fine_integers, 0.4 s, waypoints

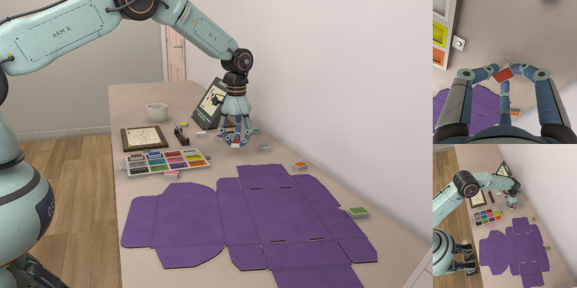R 601 174 48, 1 0 -100, 100 1 1, 27, tips 0 -21 147, 18 11 147, -20 12 147. Base. Camera 242 -783 418, 27 90 -35, 96 -29 0
60063,17411,4843,22040,22314,118,2737,0,-2076,14671,1774,1071,14663,-2024,1211,14661,0,0,0

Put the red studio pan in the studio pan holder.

52309,19024,6202,26505,16895,50,1219,0,-1696,14543,1377,832,14521,-1597,896,14507,-2,0,0
